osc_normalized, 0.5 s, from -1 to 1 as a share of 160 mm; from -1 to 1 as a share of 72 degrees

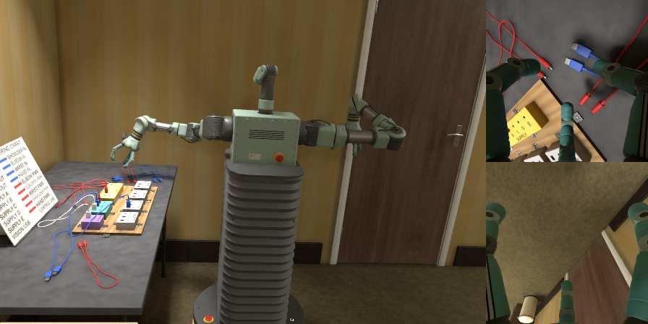R 232 -475 273, 0 0 -100, 100 0 0, 142, tips 0 -82 147, 71 41 147, -71 41 147. L 408 690 104, -13 47 -87, 94 -22 -26, 70, tips 0 43 146, 37 -21 145, -38 -21 146. Base. Camera -1633 252 719, 96 -10 -27, -8 -99 7

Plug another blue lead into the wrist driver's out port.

[-0.003, 0.001, 0.001, 0.000, 0.000, 0.000, -1.00, 0.000, 0.000, 0.000, 0.000, 0.000, 0.000, 0.000, 0.000, 0.000, 0.000, 0.003, -0.174, 0.025, 0.001, 0.008, 0.01, 0.000, 0.000, 0.000, 0.000, 0.000, 0.000, 0.000, 0.000, 0.000, 0.000, 0.000, 0.000]
